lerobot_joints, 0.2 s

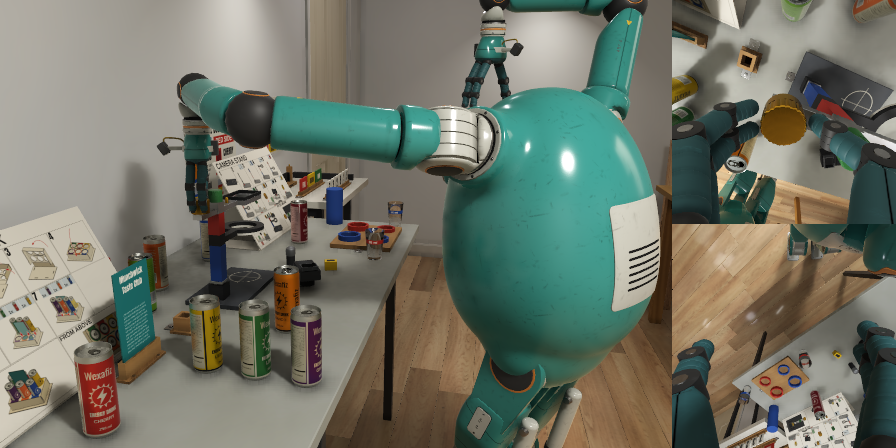R joints 6 146 44 115 -26 89 141, 243 -183 462, 0 0 -100, 0 100 0, 126, tips 0 -75 146, 12 74 147, -12 74 147. L joints 81 77 -61 73 -87 98 -22, 509 456 256, -1 2 -100, 81 -59 -2, 45, tips 0 32 145, 12 -31 146, -12 -31 147. Torso joints 483. Base. Camera -602 1010 523, 74 -62 -25, -64 -77 0
{"right_j1.pos": 6.1, "right_j2.pos": 146.1, "right_j3.pos": 43.6, "right_j4.pos": 114.9, "right_j5.pos": -25.7, "right_j6.pos": 88.7, "right_j7.pos": 140.8, "right_grip.pos": 100, "right_thumb_x.pos": 0.0, "right_thumb_y.pos": -74.9, "right_thumb_z.pos": 145.6, "right_index_x.pos": 11.5, "right_index_y.pos": 73.6, "right_index_z.pos": 146.7, "right_middle_x.pos": -11.5, "right_middle_y.pos": 73.6, "right_middle_z.pos": 146.7, "left_j1.pos": 81.0, "left_j2.pos": 77.0, "left_j3.pos": -61.1, "left_j4.pos": 72.6, "left_j5.pos": -86.7, "left_j6.pos": 98.1, "left_j7.pos": -21.8, "left_grip.pos": 36, "left_thumb_x.pos": 0.0, "left_thumb_y.pos": 31.6, "left_thumb_z.pos": 145.1, "left_index_x.pos": 11.5, "left_index_y.pos": -30.7, "left_index_z.pos": 146.5, "left_middle_x.pos": -11.5, "left_middle_y.pos": -31.0, "left_middle_z.pos": 146.8, "t1.pos": 483.3, "forward.pos": 0.0, "left.pos": 0.0, "turn_left.pos": 0.0}

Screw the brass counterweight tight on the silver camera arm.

{"right_j1.pos": 5.9, "right_j2.pos": 146.2, "right_j3.pos": 43.5, "right_j4.pos": 114.9, "right_j5.pos": -25.7, "right_j6.pos": 88.6, "right_j7.pos": 140.7, "right_grip.pos": 100, "right_thumb_x.pos": 0.0, "right_thumb_y.pos": -74.9, "right_thumb_z.pos": 145.6, "right_index_x.pos": 11.5, "right_index_y.pos": 73.6, "right_index_z.pos": 146.8, "right_middle_x.pos": -11.5, "right_middle_y.pos": 73.6, "right_middle_z.pos": 146.8, "left_j1.pos": 81.6, "left_j2.pos": 76.7, "left_j3.pos": -62.0, "left_j4.pos": 71.7, "left_j5.pos": -86.3, "left_j6.pos": 98.1, "left_j7.pos": 7.2, "left_grip.pos": 36, "left_thumb_x.pos": 0.0, "left_thumb_y.pos": 31.4, "left_thumb_z.pos": 145.1, "left_index_x.pos": 11.5, "left_index_y.pos": -30.4, "left_index_z.pos": 146.4, "left_middle_x.pos": -11.5, "left_middle_y.pos": -31.7, "left_middle_z.pos": 146.8, "t1.pos": 483.7, "forward.pos": 0.0, "left.pos": 0.0, "turn_left.pos": 0.0}
